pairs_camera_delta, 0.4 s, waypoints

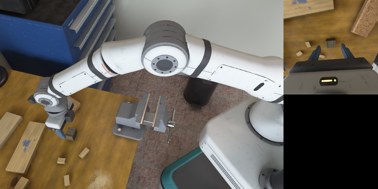R -285 122 812, -6 58 81, 20 -79 58, 68. Camera 823, 5 -58 -81

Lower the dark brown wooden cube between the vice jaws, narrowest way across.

position x=+2 y=+33 z=+45 rotation rx=+0.0 ry=-0.4 rz=-0.4
